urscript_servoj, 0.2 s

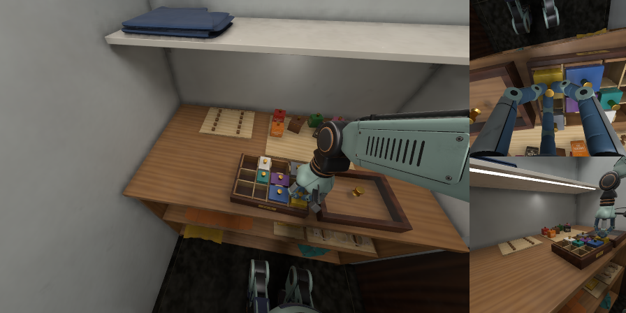R joints -8 -8 126 -2 50 -39, 316 44 89, 0 0 -100, 65 76 0, 8, tips 0 -10 146, 12 7 146, -10 7 145. Torso joints 117. Base. Camera 66 222 560, 62 10 -78, 16 -99 0
servoj([-0.1467, -0.1433, 2.1998, -0.0436, 0.8732, -0.6866])
rq_move(241)
set_thumb([0.000, -0.010, 0.146])
set_index([0.012, 0.007, 0.146])
set_middle([-0.010, 0.007, 0.145])
set_torso([0.117])
set_base([0.000, 0.000, 0.0000])

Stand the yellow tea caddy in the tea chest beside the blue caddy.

servoj([-0.1462, -0.1349, 2.2069, -0.0440, 0.8583, -0.6863])
rq_move(255)
set_thumb([0.001, -0.002, 0.142])
set_index([0.000, -0.001, 0.139])
set_middle([0.002, 0.002, 0.138])
